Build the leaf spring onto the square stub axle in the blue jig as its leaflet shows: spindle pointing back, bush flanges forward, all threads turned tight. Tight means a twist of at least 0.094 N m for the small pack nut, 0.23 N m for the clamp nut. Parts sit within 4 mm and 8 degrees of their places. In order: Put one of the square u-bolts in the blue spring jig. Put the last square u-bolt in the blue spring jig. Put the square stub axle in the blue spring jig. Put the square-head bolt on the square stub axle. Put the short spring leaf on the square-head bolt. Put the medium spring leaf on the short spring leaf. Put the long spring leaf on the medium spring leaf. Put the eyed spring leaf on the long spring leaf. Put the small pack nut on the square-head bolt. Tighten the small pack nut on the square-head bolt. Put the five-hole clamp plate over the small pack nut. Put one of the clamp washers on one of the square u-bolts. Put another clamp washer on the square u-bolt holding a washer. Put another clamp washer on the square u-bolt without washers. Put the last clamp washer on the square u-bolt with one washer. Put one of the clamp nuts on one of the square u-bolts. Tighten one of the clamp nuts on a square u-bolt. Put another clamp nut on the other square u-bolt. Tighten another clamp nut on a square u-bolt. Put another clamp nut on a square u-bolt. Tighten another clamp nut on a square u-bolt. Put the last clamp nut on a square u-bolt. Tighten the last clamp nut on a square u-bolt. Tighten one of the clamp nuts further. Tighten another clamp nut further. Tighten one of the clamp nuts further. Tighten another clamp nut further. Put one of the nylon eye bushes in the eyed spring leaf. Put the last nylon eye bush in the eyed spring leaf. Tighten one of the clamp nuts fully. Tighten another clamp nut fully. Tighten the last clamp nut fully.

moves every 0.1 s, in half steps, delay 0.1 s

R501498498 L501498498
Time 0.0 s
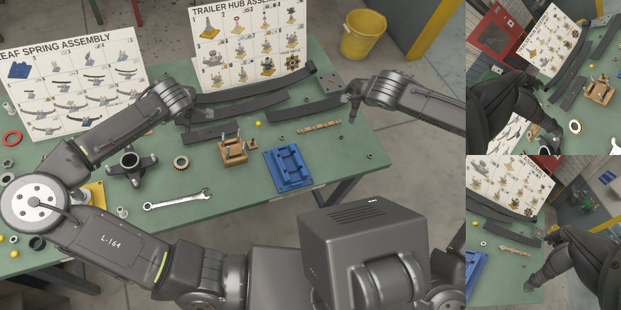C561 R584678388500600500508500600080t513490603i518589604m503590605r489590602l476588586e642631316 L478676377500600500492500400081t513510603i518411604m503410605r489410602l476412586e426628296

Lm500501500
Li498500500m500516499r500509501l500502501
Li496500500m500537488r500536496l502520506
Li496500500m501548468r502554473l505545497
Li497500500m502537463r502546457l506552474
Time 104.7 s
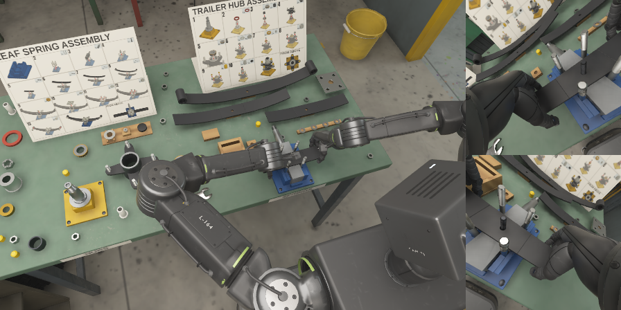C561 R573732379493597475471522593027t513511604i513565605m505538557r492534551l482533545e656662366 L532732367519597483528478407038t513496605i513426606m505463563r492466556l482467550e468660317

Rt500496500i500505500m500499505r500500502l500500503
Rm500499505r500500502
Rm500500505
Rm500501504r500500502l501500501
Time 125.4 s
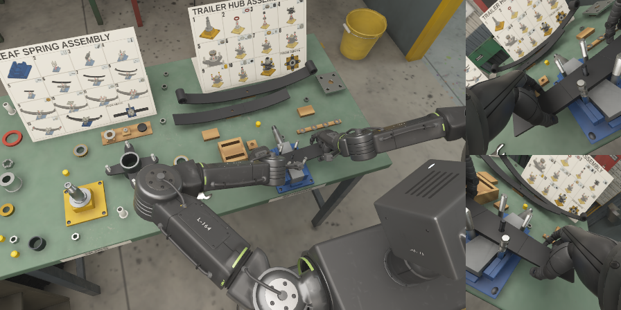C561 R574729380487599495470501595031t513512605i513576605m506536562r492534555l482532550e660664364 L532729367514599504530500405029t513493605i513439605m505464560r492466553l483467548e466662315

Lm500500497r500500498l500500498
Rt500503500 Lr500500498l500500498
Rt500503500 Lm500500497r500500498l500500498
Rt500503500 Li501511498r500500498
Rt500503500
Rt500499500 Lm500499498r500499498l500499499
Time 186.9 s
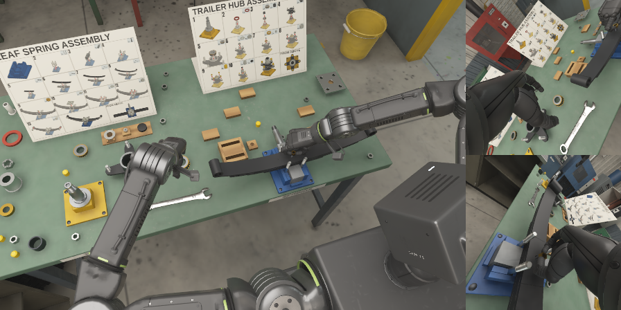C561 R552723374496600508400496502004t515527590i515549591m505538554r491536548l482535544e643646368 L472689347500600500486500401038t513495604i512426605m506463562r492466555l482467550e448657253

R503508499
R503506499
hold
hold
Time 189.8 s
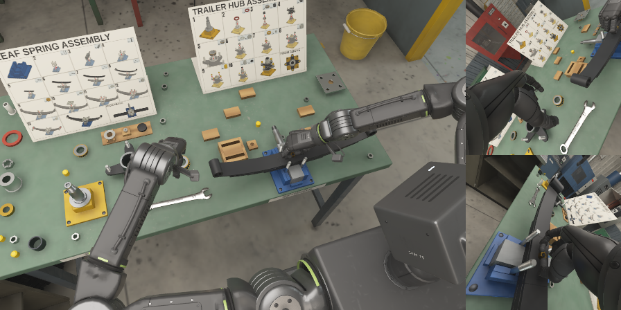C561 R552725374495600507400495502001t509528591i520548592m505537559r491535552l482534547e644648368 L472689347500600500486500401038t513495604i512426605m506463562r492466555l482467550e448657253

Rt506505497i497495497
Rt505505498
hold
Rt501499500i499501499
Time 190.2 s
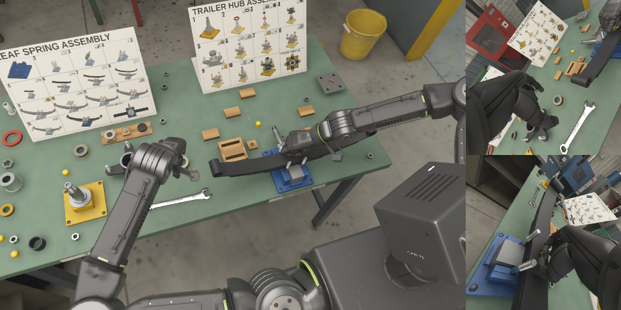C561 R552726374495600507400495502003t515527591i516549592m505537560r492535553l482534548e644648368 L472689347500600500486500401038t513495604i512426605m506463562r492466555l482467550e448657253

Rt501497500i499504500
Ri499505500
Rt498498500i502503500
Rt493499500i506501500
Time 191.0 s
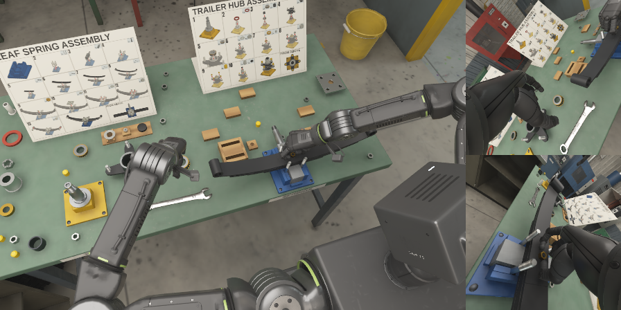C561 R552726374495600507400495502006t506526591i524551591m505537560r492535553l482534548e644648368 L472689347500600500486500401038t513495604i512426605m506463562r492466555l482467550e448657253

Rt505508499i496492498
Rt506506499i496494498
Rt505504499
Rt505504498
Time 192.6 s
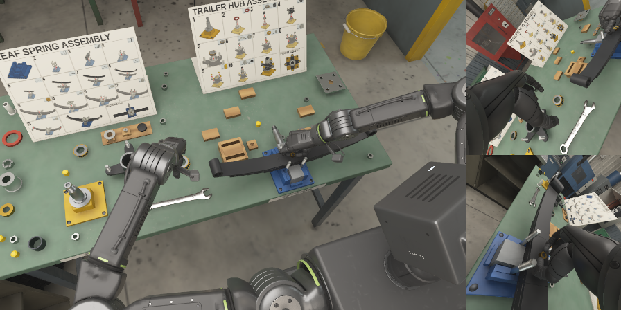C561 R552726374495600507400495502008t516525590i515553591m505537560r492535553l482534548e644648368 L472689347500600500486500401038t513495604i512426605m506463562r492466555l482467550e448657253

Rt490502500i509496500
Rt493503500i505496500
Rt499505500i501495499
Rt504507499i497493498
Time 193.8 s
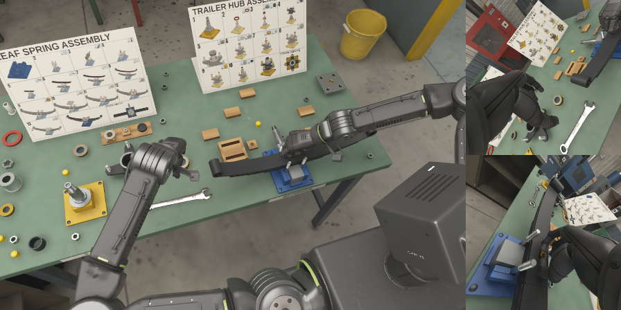C561 R552726374495600507400495502002t511528591i518549592m505537560r492535553l482534548e644648368 L472689347500600500486500401038t513495604i512426605m506463562r492466555l482467550e448657253

hold
hold
Rt501498500i500501499
Rt501497500i499504500
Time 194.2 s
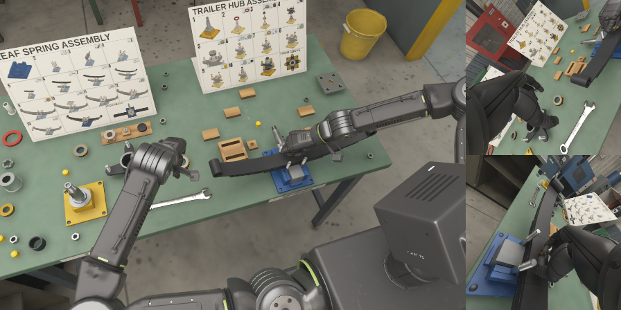C561 R552726374495600507400495502003t515527591i515549592m505537560r492535553l482534548e644648368 L472689347500600500486500401038t513495604i512426605m506463562r492466555l482467550e448657253

Rt500496500
Rt497498500i503503500
Rt493500500i507500499
Rt490502500i509498499
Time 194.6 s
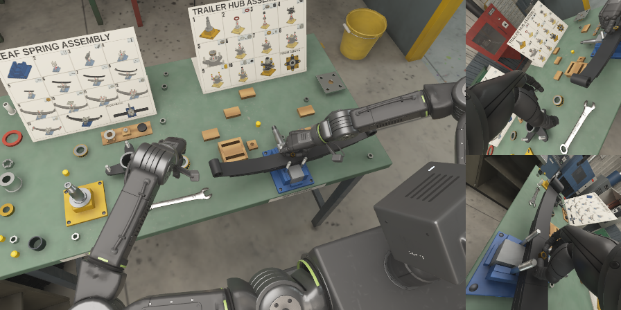C561 R552726374495600507400495502008t514524591i516553592m505537560r492535553l482534548e644648368 L472689347500600500486500401038t513495604i512426605m506463562r492466555l482467550e448657253

Rt491503500i506496500
Rt496504500i502495500
Rt502506499i498493499
Rt505507499i496493498
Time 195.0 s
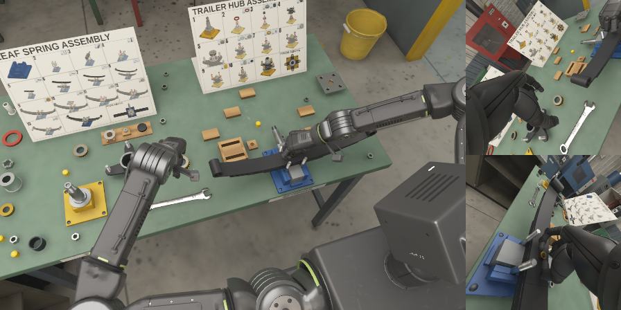C561 R552726374495600507400495502003t505527591i524548591m505537560r492535553l482534548e644648368 L472689347500600500486500401038t513495604i512426605m506463562r492466555l482467550e448657253

Rt506505499
hold
Rt505504498i497496497
Rt505504498i496496497
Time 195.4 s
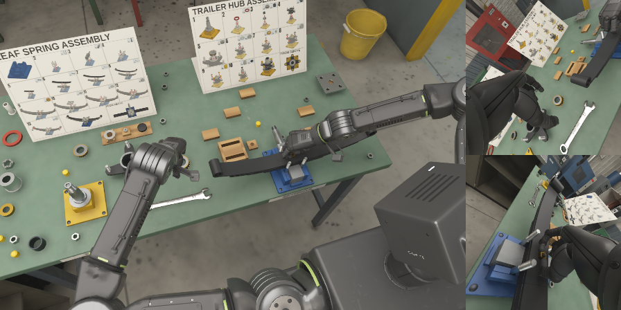C561 R552725374495600507400495502001t508529591i522547592m505537560r492535553l482534548e644648368 L472689347500600500486500401038t513495604i512426605m506463562r492466555l482467550e448657253

Rt505504497
Rt506504497i496496497
Ri497495497
Rt505505497
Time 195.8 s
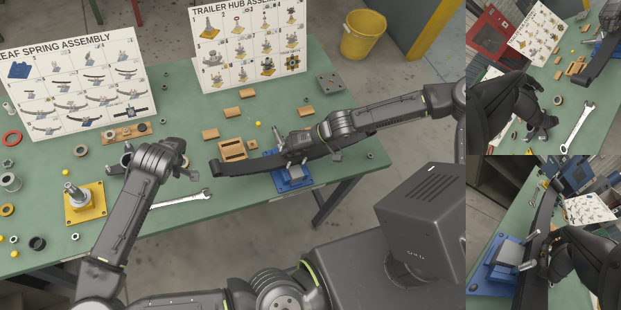C561 R552726374495600507400495501003t512528591i518549592m505537560r492535553l482534548e644648368 L472689347500600500486500401038t513495604i512426605m506463562r492466555l482467550e448657253

hold
Rt501499500i499500499
Rt501498500i499503499
Rt501497500i499505499
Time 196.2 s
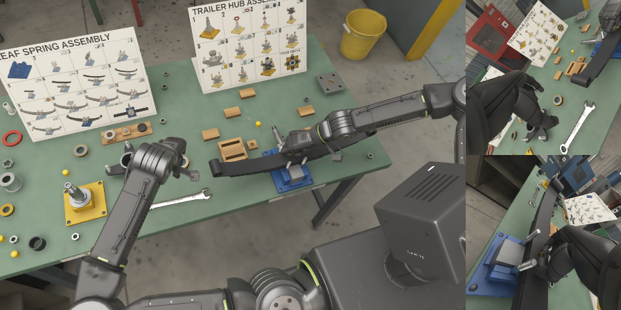C561 R552726374495600507400495502004t515527591i515549592m505537560r492535553l482534548e644648368 L472689347500600500486500401038t513495604i512426605m506463562r492466555l482467550e448657253

Rt499498500i501504500
Rt494499500i505501500
Rt491500500i509498500
Rt490502500i508496500
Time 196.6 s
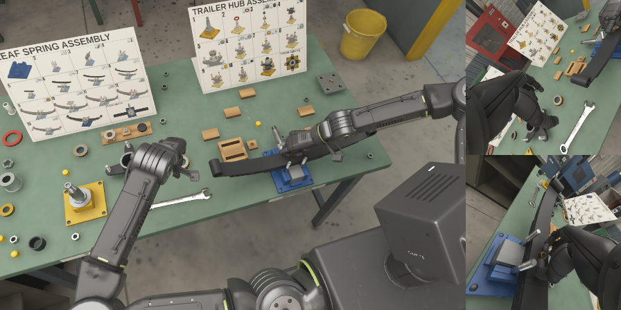C561 R552726374495600507400495502008t512525591i518553591m505537560r492535553l482534548e644648368 L472689347500600500486500401038t513495604i512426605m506463562r492466555l482467550e448657253

Rt494503500i504496500
Rt500505499i500494499
Rt504507499i496493498
Rt506507499i496493498
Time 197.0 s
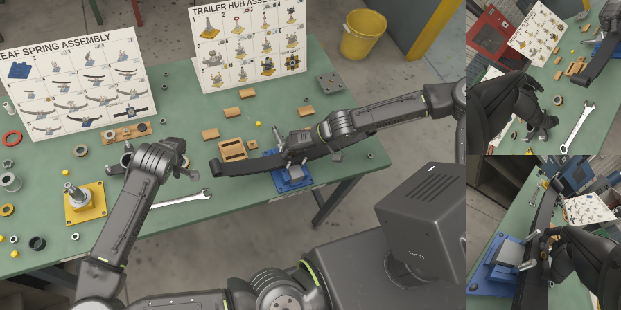C561 R552726374495600507400495502001t506528590i523547591m505537560r492535553l482534548e644648368 L472689347500600500486500401038t513495604i512426605m506463562r492466555l482467550e448657253

Rt505505499
Rt505504499i497496498
Rt506504498
Rt506504498i496496497
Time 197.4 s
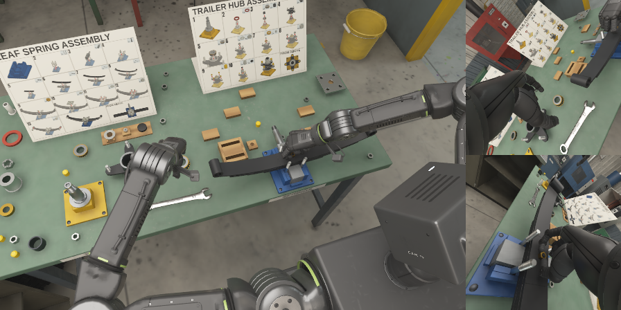C561 R552725374495600507400495502001t507529591i522547592m505537560r492535553l482534548e644648368 L472689347500600500486500401038t513495604i512426605m506463562r492466555l482467550e448657253

Rt506504498i496496497
Rt506505497i496496497
Rt505505497i497495497
Rt504505497
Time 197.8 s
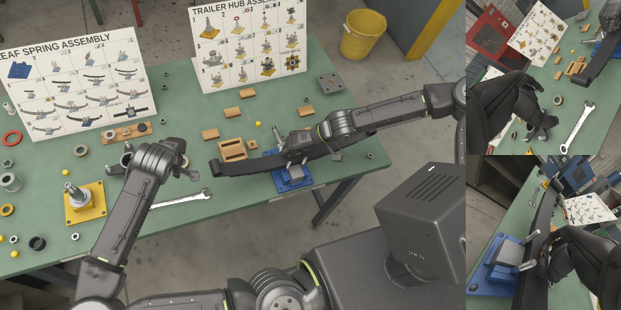C561 R552726374495600507400495501003t513528591i517549592m505537560r492535553l482534548e644648368 L472689347500600500486500401038t513495604i512426605m506463562r492466555l482467550e448657253

Rt503505498
Rt501498500i499502499
Rt501497500i499505499
R503500497t500496500i500505500
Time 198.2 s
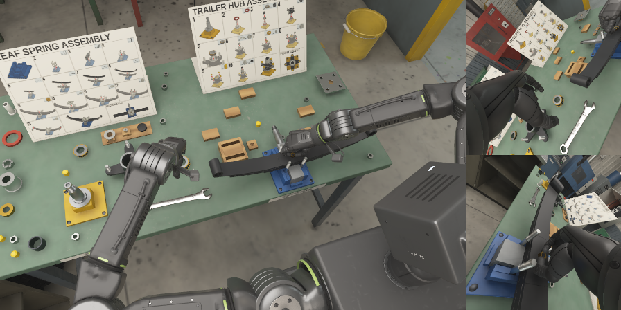C561 R552726374495600507400495502004t515527591i515550591m505537560r492535553l482534548e644648368 L472689347500600500486500401038t513495604i512426605m506463562r492466555l482467550e448657253

Rt496498500i503502500
Rt492500500i508499500
R501500498t489502500i509497500
Rt492503500i506496500
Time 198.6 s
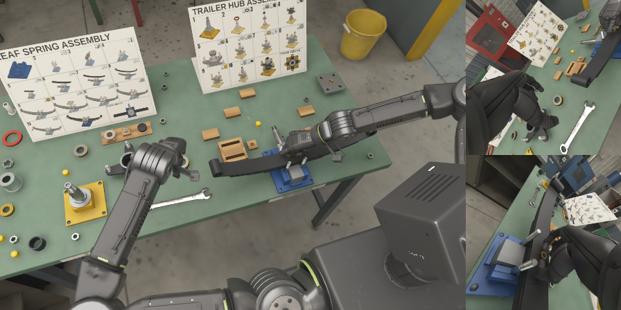C561 R553726374495600507400495502008t510524591i520553591m505537560r492535553l482534548e644648368 L472689347500600500486500401038t513495604i512426605m506463562r492466555l482467550e448657253

Rt497504499i501495499
Rt503507499i497493498
Rt506508499i496492498
Rt506505499
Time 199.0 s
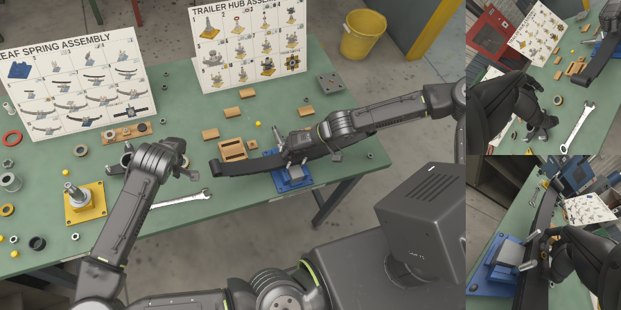C561 R552726374495600507400495502000t506529590i522547590m505537560r492535553l482534548e644648369 L472689347500600500486500401038t513495604i512426605m506463562r492466555l482467550e448657253

Ri497496498
Rt505504498
Rt506504498i496497497
Rt506504498i496496497
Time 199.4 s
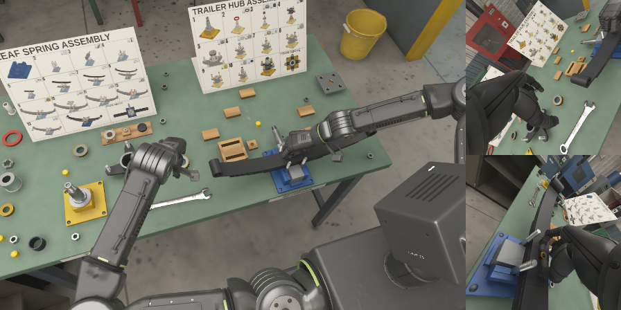C561 R552726374495600507400495502001t508529591i521547592m505537560r492535553l482534548e644648369 L472689347500600500486500401038t513495604i512426605m506463562r492466555l482467550e448657253

Rt506504498i496496497
Rt506505498
Ri498495497
hold
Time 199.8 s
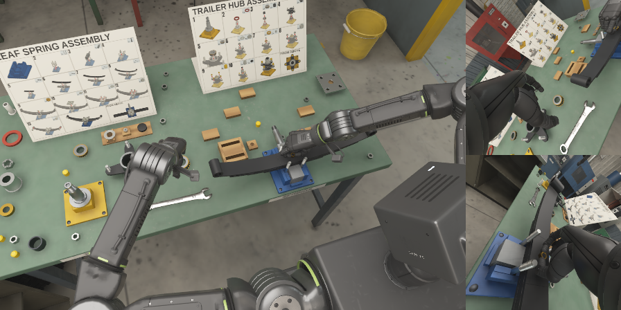C561 R552726374495600507400495501003t513527591i517549592m505537560r492535553l482534548e644648369 L472689347500600500486500401038t513495604i512426605m506463562r492466555l482467550e448657253

Rt502499500i499501500
Rt501497500i499504500
Ri500505500
Rt498498499i502503499
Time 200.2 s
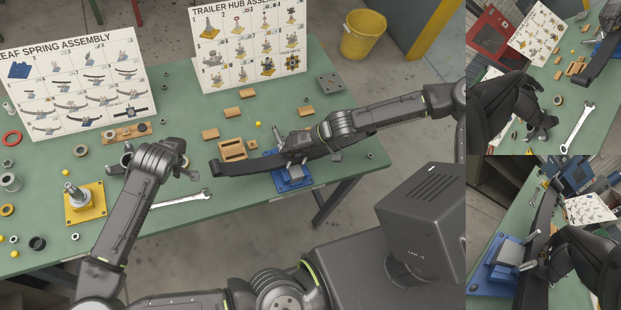C561 R552726374495600507400495502006t515526591i515551592m505537560r492535553l482534548e644648369 L472689347500600500486500401038t513495604i512426605m506463562r492466555l482467550e448657253

Rt494499500i506501500
Rt490501500i508498500
Rt490502500i507497500
Rt495504500i503495499
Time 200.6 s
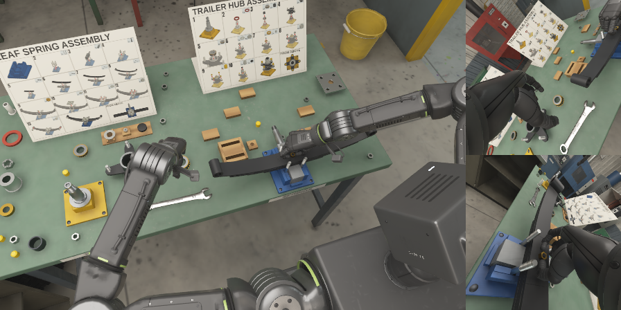C561 R552726374495600507400495502007t508525591i522552592m505537560r492535553l482534548e644648369 L472689347500600500486500401038t513495604i512426605m506463562r492466555l482467550e448657253

Rt501506499i499493498
Rt505508499i496492498
Rt506506499
hold
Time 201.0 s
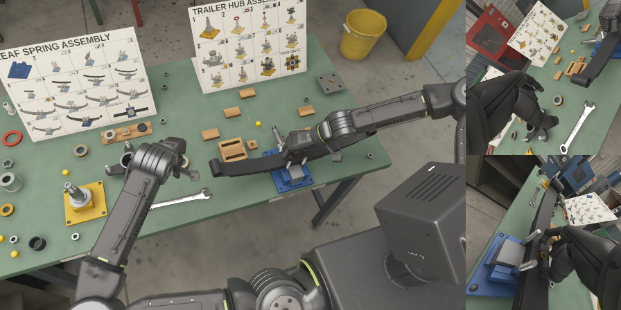C561 R552726374495600507400495502000t506529591i522546591m505537560r492535553l482534548e644648369 L472689347500600500486500401038t513495604i512426605m506463562r492466555l482467550e448657253

Rt506504498i497496498
hold
Rt506504497i496496497
Rt506504497
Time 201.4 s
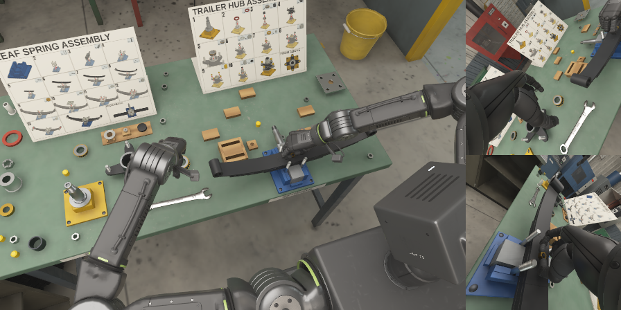C561 R552726374495600507400495502001t509528591i521547592m505537560r492535553l482534548e644648369 L472689347500600500486500401038t513495604i512426605m506463562r492466555l482467550e448657253

Rt506505497i496496497
Rt505505497
Rt504506498
Rt502500500i499500500
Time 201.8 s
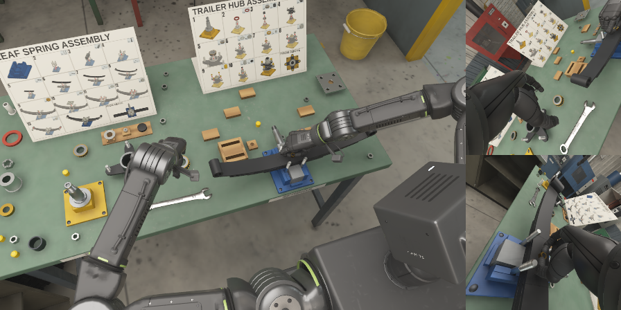C561 R552726374495600507400495501003t514527591i516549592m505537560r492535553l482534548e644648369 L472689347500600500486500401038t513495604i512426605m506463562r492466555l482467550e448657253

Rt501498500i499503500
Rt501497500i499505500
Rt500497499i501504499
Rt495499500i504502500
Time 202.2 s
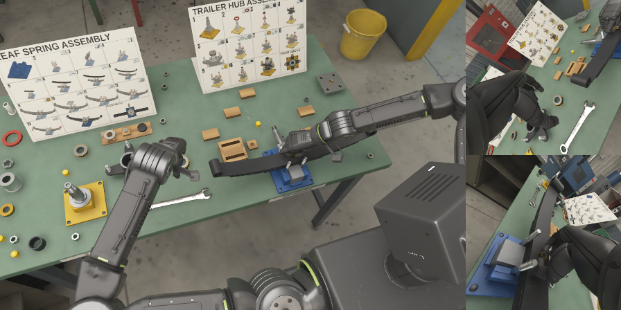C561 R552726374495600507400495502007t515525591i515552592m505537560r492535553l482534548e644648369 L472689347500600500486500401038t513495604i512426605m506463562r492466555l482467550e448657253

Rt491500500i508499500
Rt490502500i509497500
Rt493503500i505496500
Rt499505500i501494499
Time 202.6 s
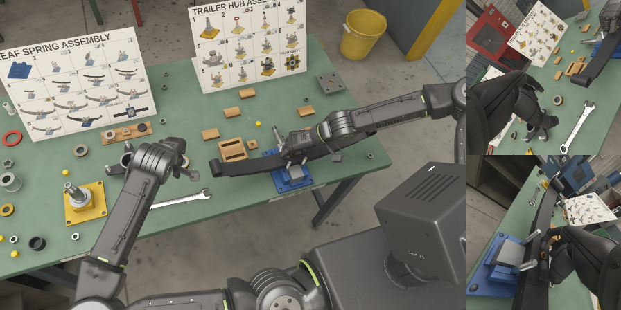C561 R552726374495600507400495502007t506525590i523552592m505537560r492535553l482534548e644648369 L472689347500600500486500401038t513495604i512426605m506463562r492466555l482467550e448657253

Rt504507499i497492498
Rt506508498i496492497
Rt505505499i496495498
Rt505504499
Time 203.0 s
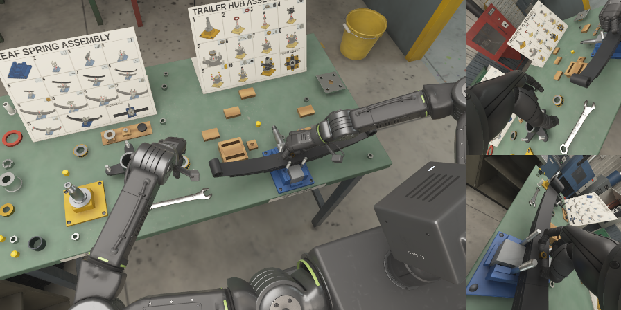C561 R552726374495600507400495502000t507529591i523546591m505537560r492535553l482534548e644648369 L472689347500600500486500401038t513495604i512426605m506463562r492466555l482467550e448657253

Rt505504498i496496498
Rt506504498
Rt506504497i496496497
Rt506505497
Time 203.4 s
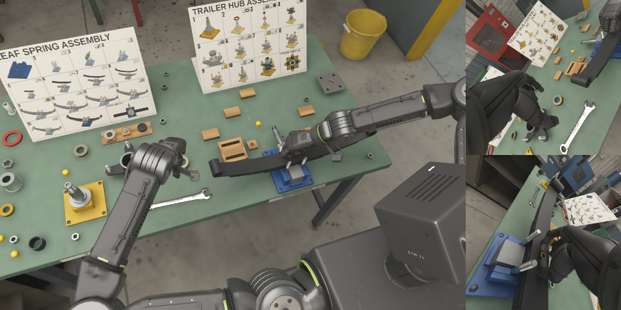C561 R552726374495600507400495502002t509528591i520547592m505537560r492535553l482534548e644648369 L472689347500600500486500401038t513495604i512426605m506463562r492466555l482467550e448657253

Rt506505497i497496497
hold
hold
Rt501498500i499502499
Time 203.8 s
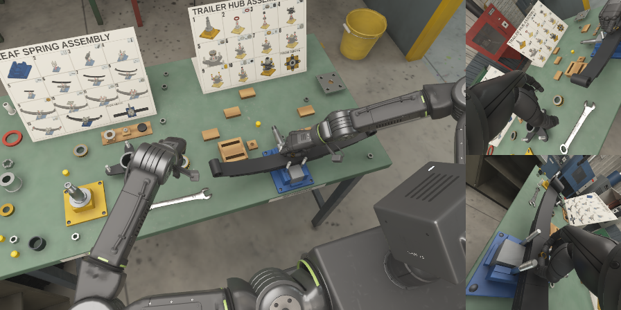C561 R552726374495600507400495501003t515527591i516549592m505537560r492535553l482534548e644648369 L472689347500600500486500401038t513495604i512426605m506463562r492466555l482467550e448657253

Rt501497500i499505500
Ri499505500
Rt497498500i503503500
Rt493500500i507500500
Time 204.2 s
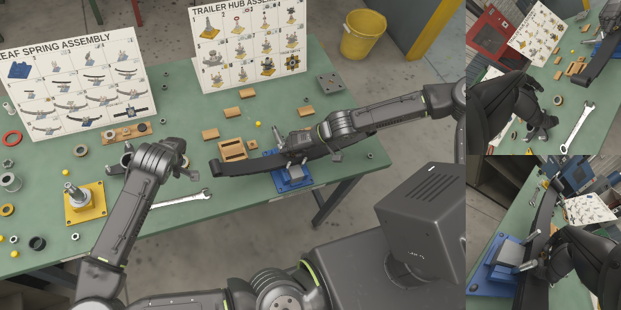C561 R552726374495600507400495502008t516525591i515553592m505537560r492535553l482534548e644648369 L472689347500600500486500401038t513495604i512426605m506463562r492466555l482467550e448657253

Rt489501500i509497500
Rt492503500i507496500
Rt496504500i502495499
Rt502506499i498493498
